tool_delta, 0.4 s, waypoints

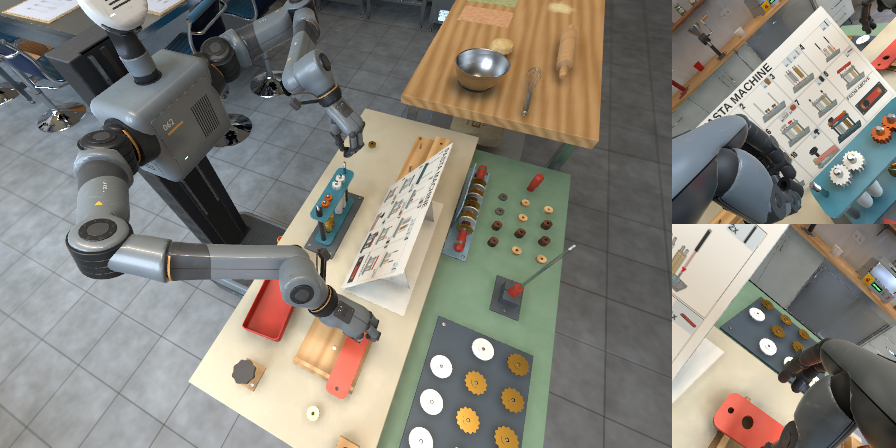R 5 727 180, -1 100 0, 90 1 -43, 70, tips 17 4 123, 27 90 125, 6 90 125, -13 40 67. L -1 612 637, -1 100 1, -81 -1 59, 10, tips 17 -33 124, 25 -61 124, 6 -57 125, -14 -43 57. Base. Camera 857, -4 85 53, 100 5 0

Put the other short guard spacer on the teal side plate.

R500500500500500500501t500501500i500500500m500500500r500500500 L517494506500500494490t500493499i500502500m500505498r500500499 B500500500
